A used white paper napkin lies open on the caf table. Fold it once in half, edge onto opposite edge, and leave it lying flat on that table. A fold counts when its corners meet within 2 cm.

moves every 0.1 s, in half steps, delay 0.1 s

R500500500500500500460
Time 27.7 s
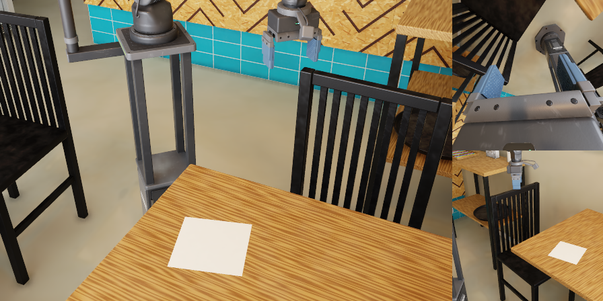C534 R534617519500600500406500467094

R491504491500494500460
R480512473500486500460
R465522454500478500500
R456528439498472502460
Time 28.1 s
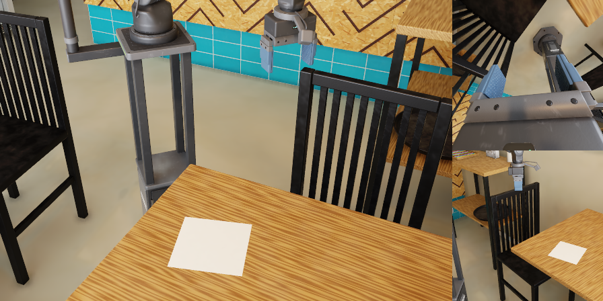C534 R531618515500600500408500460083

R447534430498470502466
R445536426498468500500
R445538426498468500500
R445540426498468502500
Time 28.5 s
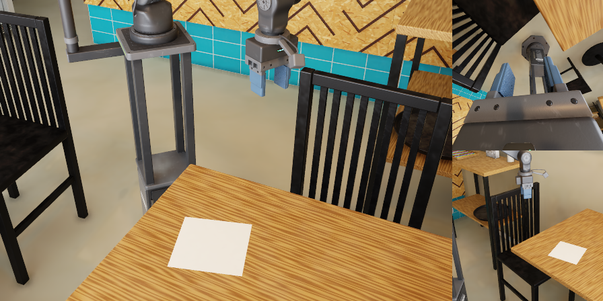C534 R520625500500600499419499441047

R444542424498468502500
R444542424498470500500
R447544426498470500500
R449546427498468502500
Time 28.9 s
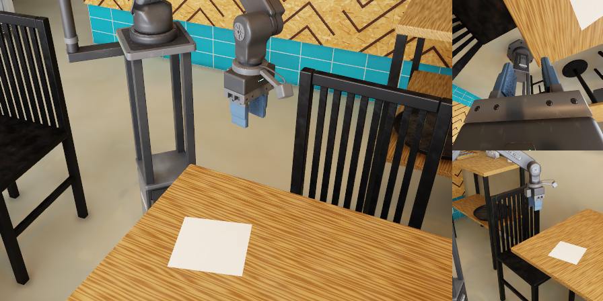C534 R509634484500600498435498424045

R451550427498468502500
R451552429498468502500
R453558431498468500500
R457562433498468500500
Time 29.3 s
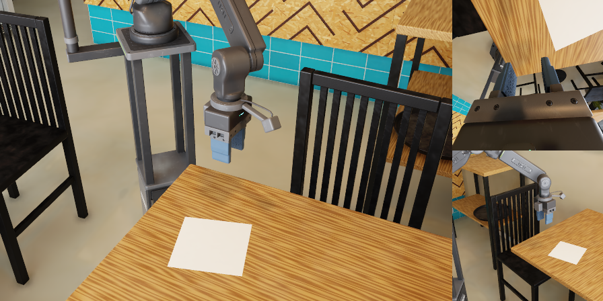C534 R499645468499600497455497411045

R464562440498470500500
R472558452498472502500
R481550465498476502500
R490542477498480500500
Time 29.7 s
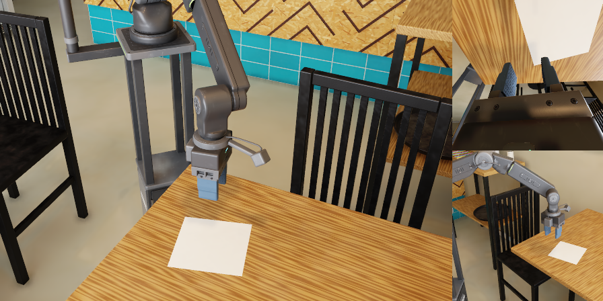C534 R492658456499600496475496403045

R495526486500486500500
R500512494
hold
hold
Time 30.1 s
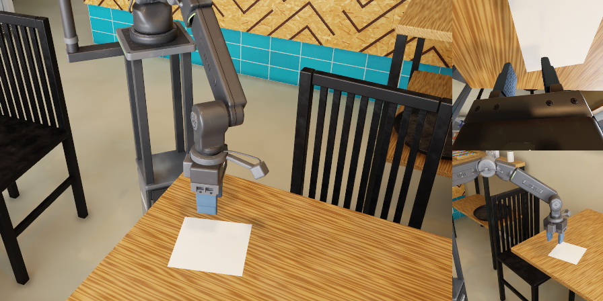C534 R491663454499600496483496401045

R502502500
R508520497
R514540493
R513544491
R512538493
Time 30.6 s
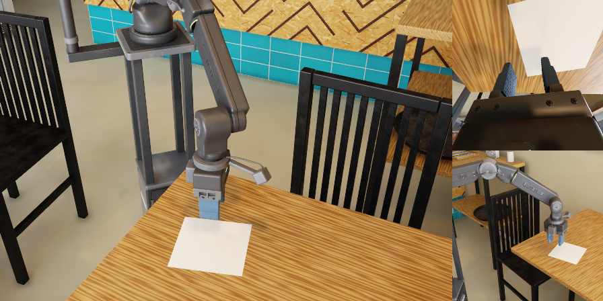C534 R492667453499600496483496402045

R508530495
R504526498
R502520498
R500516500
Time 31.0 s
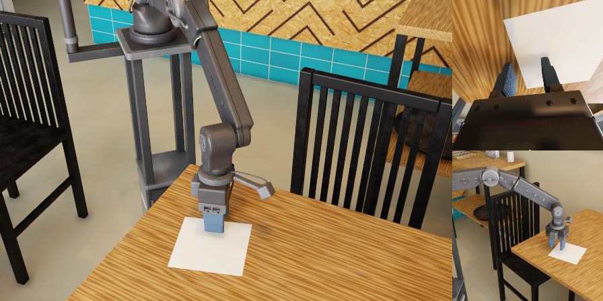C534 R494674452499600496483496402045

hold
hold
R497504488
R494502476498500500500
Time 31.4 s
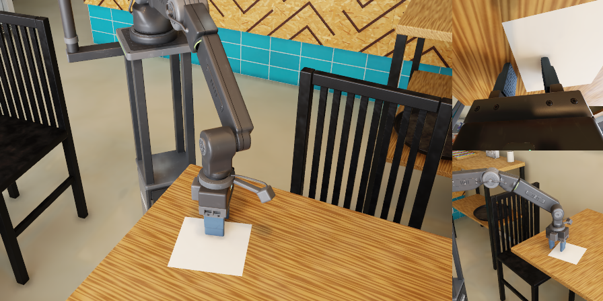C534 R494676452499600496483496402045

R492496471494500500500
R494492478492500503500
R497486480490500503500
R499480482486500503500
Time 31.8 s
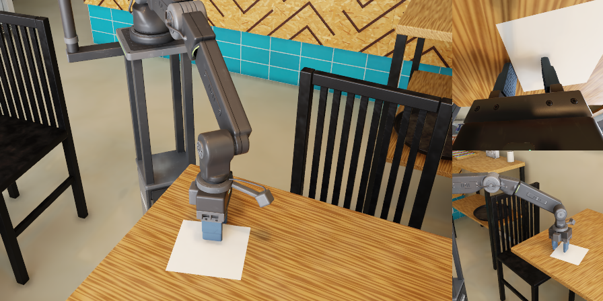C534 R493675447499600494483494402045

R497478480486500503500
R497478480486500501500
R494480478486500501500
R496480476486500503500
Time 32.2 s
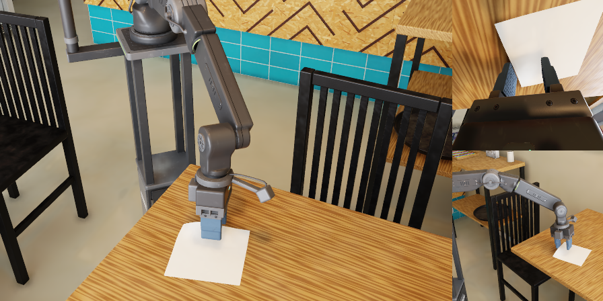C534 R493671443497599484483484403045

R496484478488500503500
R496486478490500503500
R494490478490500503500
R497496480490500503500
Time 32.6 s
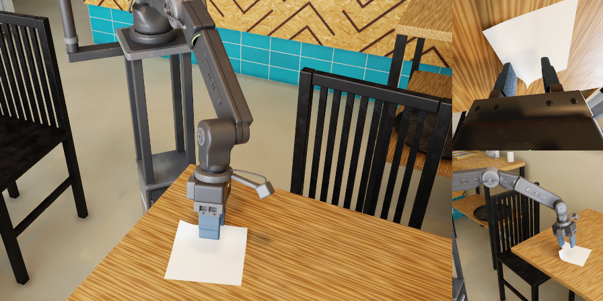C534 R492667438496597475484475405045

R497502488
R500508494
hold
hold
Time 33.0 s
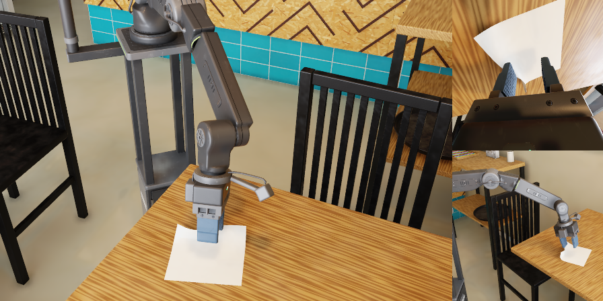C534 R491667435495596471484471406045

hold
hold
hold
R503500510504492500500
R505502520508484497500
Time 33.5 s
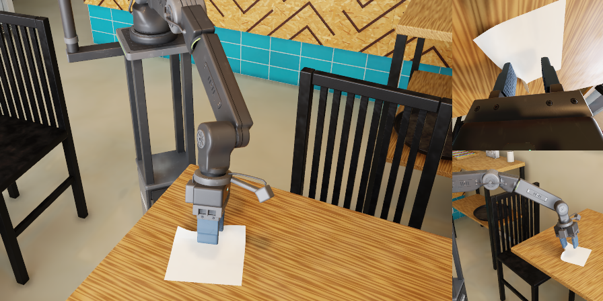C534 R491667436495596472485471406045

R506504526510488497500
R502508530512496499500
R500512530514500499500
R498518528514500499500
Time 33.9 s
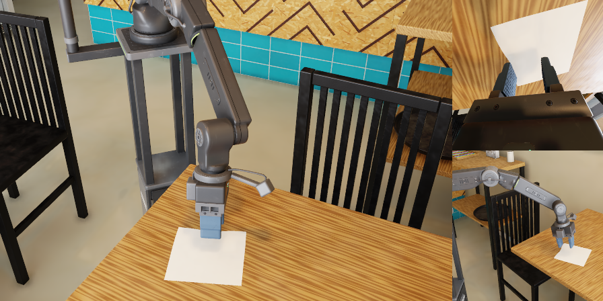C534 R492668441498598479491479403045

R497522520512500499500
R499522512508500499500
R498514504
hold
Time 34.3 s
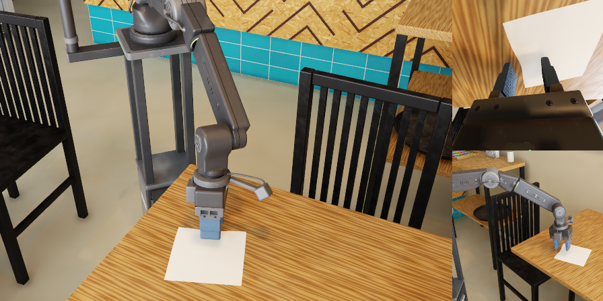C534 R492673445498599486491486401045

R500500500
hold
R500498498
R499492484494500500500
R496486468488500501500
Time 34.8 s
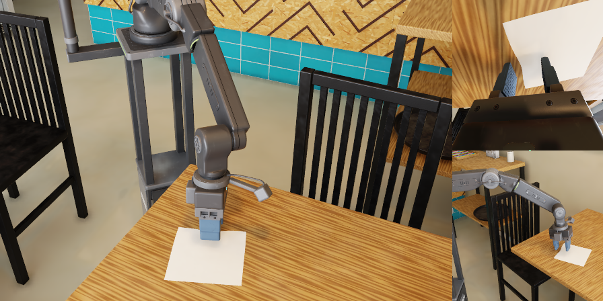C534 R492673445498599486491486401045

R495488456484500501500
R495494454482500501500
R495504462484500501500
R496508470488500501500
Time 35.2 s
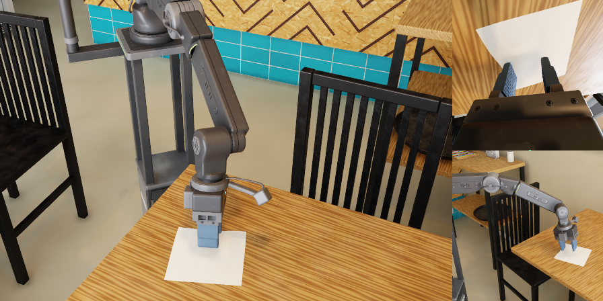C534 R491671436498597474491474404045

R497514482492500501500
R499514492
hold
hold
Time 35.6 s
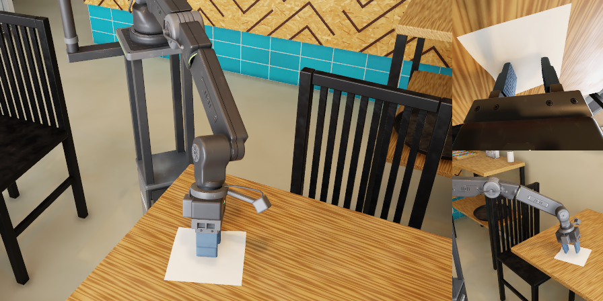C534 R490673432497595470491470405045

hold
R505502510500502500500
R508502522500506500500
R515502537500508500500
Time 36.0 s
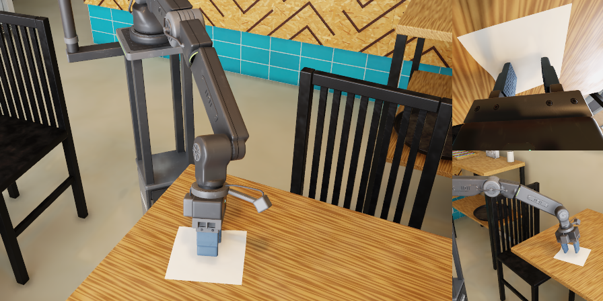C534 R491673434497595470490470405045

R520502551500512500500
R523502563500514500500
R525502570500516500500
R528502576502516500500
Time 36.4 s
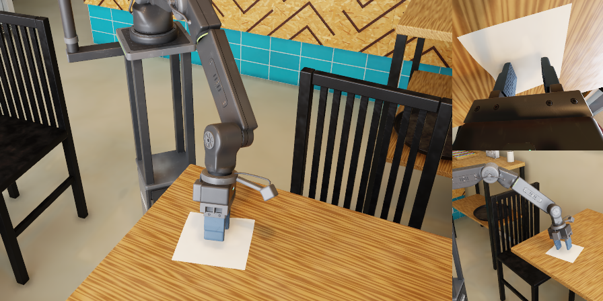C534 R495673445494595470482469407045

R528502578502516500500
R528502578500518500500
R530502578500518500500
R527502574500516500500
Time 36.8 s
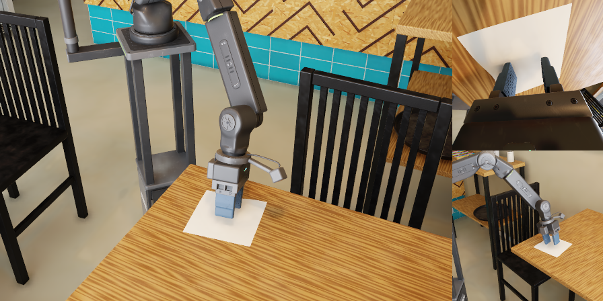C534 R500673462491595471470470410045

R523502567500514500500
R518502555500512500500
R515502543500510500500
R510502529502506500500
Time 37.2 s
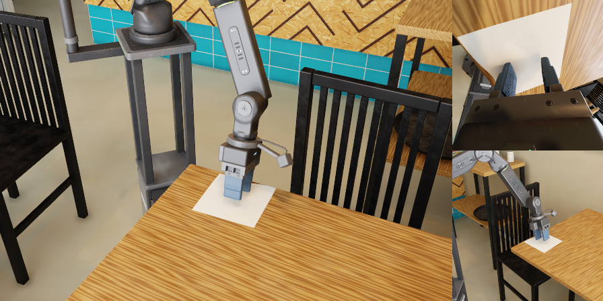C534 R505673475488595472462469413045

R507502518502504500500
R503502508
hold
hold
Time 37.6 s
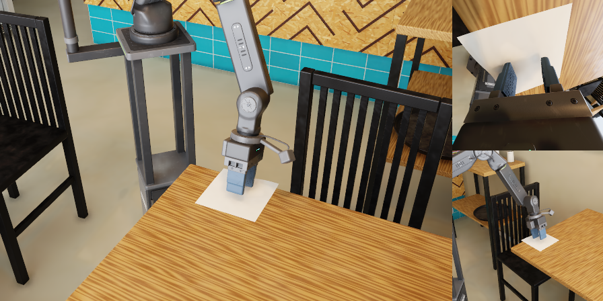C534 R506673478487595473459470414045

hold
R502492504496500502500
R507484512494500502500
R516482525490500505500
R521488541488500507500
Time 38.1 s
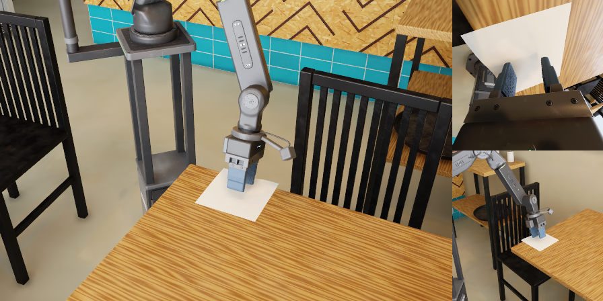C534 R507672480486595471460468414045

R524498548488500507500
R521508545488500505500
R514520527492500503500
R505528508
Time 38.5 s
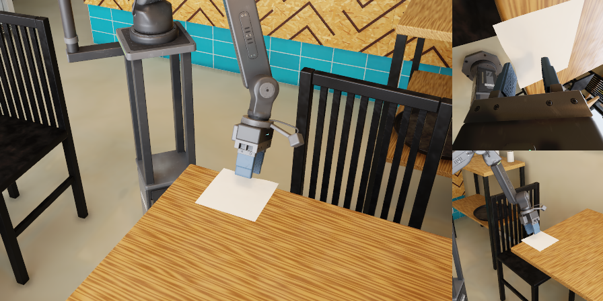C534 R511671489482591463461459417045

R498526496
R493518488
R493508484
R493498482
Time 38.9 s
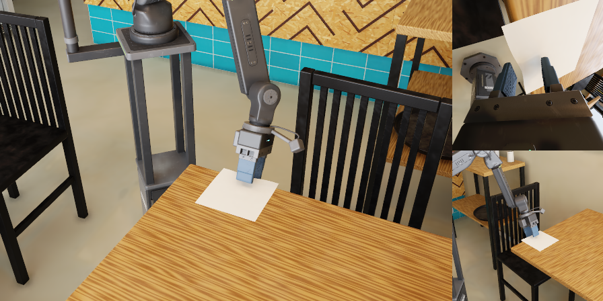C534 R511676489482591462461458418045

R493490484
R493484486
R493482488
R495482488504500498500
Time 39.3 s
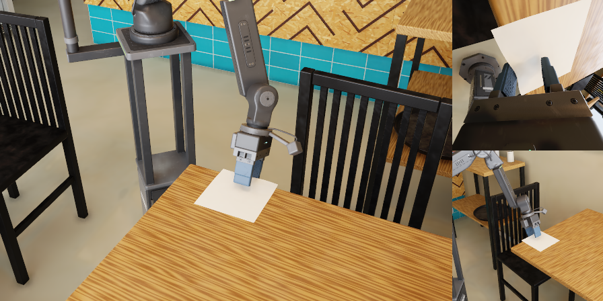C534 R510674486482591462461458418045

R493484484506500498500
R491488483508500497500
R489492481508500497500
R491494481508500495500
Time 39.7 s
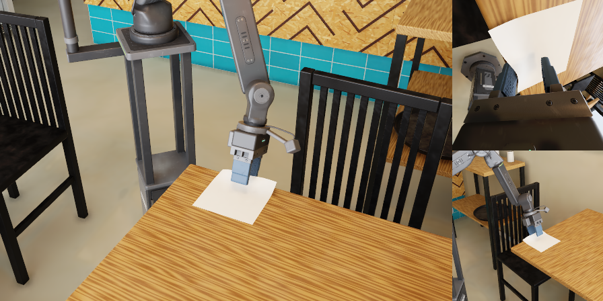C534 R508671483483592466461462416045

R491500481508500495500
R493502482508500495500
R495502488506500498500
hold
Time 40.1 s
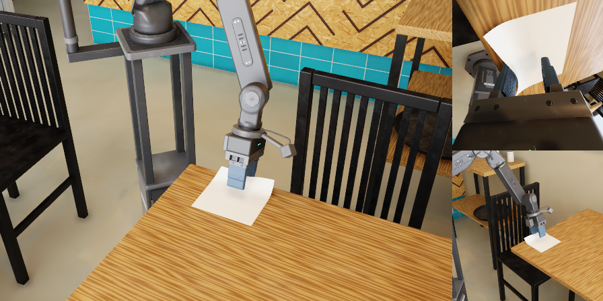C534 R506671479487595471460468414045

hold
hold
hold
R500498498502500500500
R498500496504500498500
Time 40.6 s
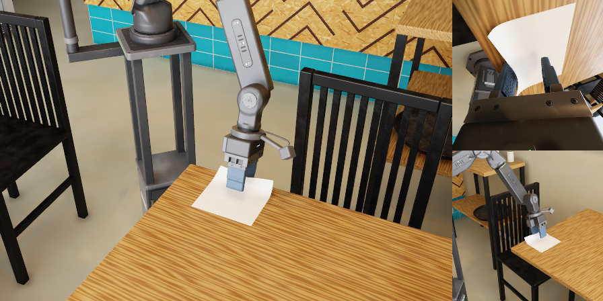C534 R506671478487595472459469414045

R498510494
R498518496
hold
R500504500
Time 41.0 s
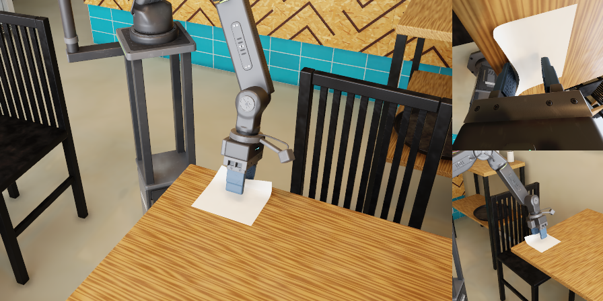C534 R506673477488596474459471413045

R500500500
R500500500500500500460
R500500500500500500460
R500500500500500500460
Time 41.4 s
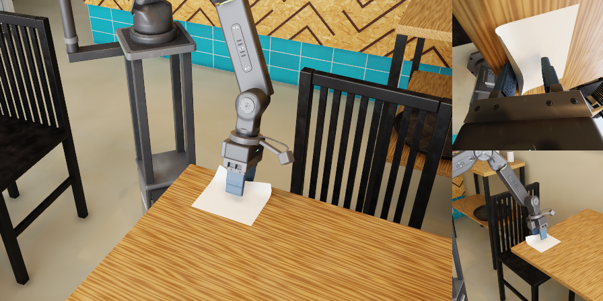C534 R506673477488596474459471413045

hold
R500500500500500500463
hold
hold
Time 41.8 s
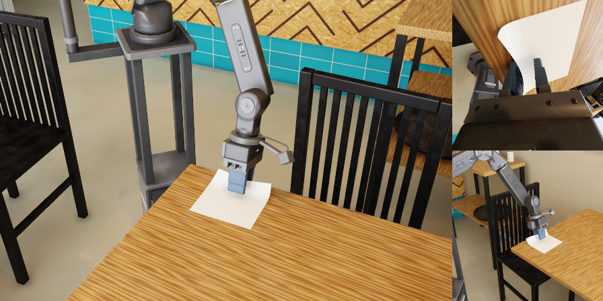C534 R506673477488596474459471413019

hold
hold
hold
hold
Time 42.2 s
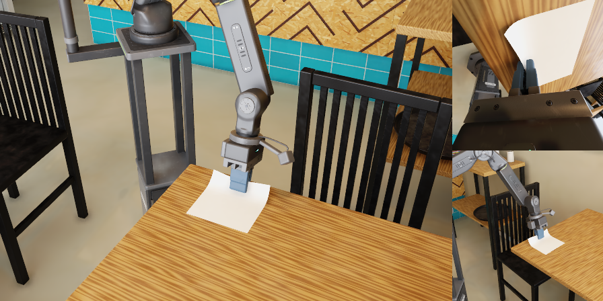C534 R506673477488596474459471413002

hold
R498490498508500497500
R496482496518500493500
R495478492521500488500
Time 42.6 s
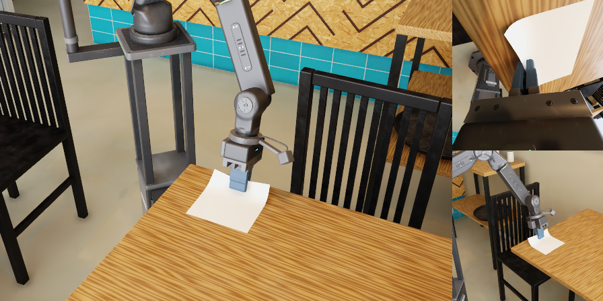C534 R505672477489597477459475412002

R495480490521500488500
R495480486521500490500
R493482486521500490500
R495488490514500493500
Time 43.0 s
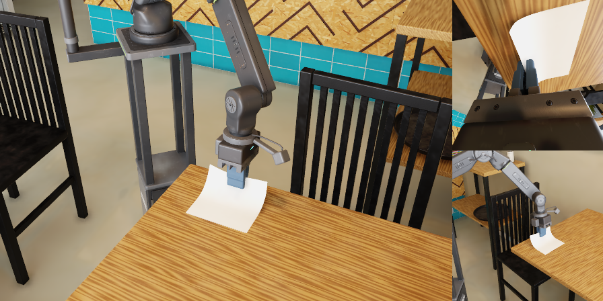C534 R504667475496600493457492410002

hold
hold
hold
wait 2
R500500498
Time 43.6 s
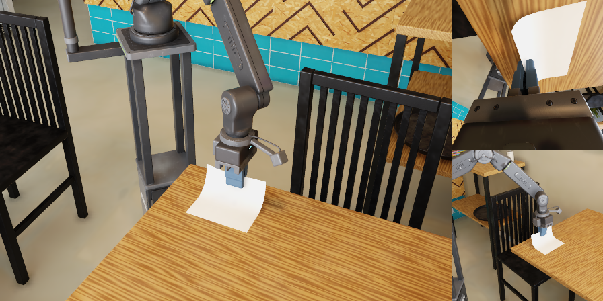C534 R504666474498600497457496410002

R495498490504500498500
R489496481508500495500
R486496473
R486500471
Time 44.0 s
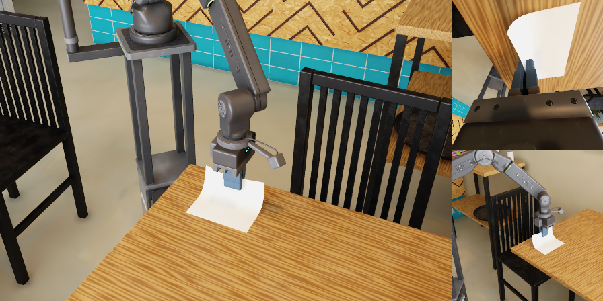C534 R502666471500600500457500410002

R486502471
R486504473
R488512475
R488518477
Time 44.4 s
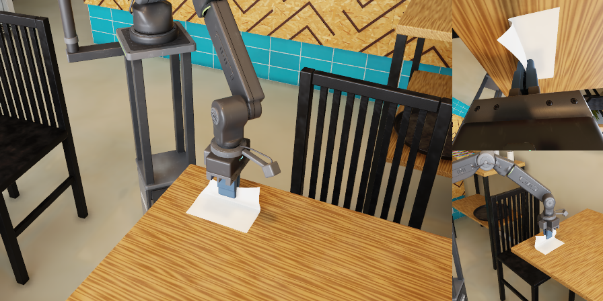C534 R500666465500600500457500410002

R489522481
R493524484
R495524488
R495524492
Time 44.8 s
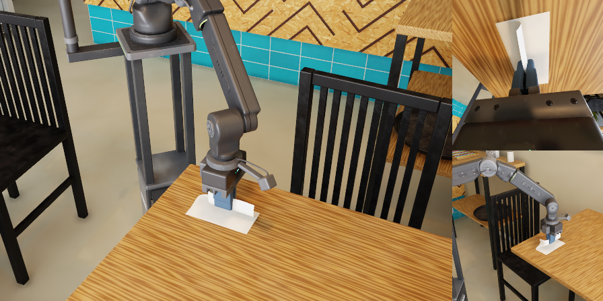C534 R498671461500600500457500410002

R498516496
hold
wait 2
R500500500500500500540
R500500500500500500540
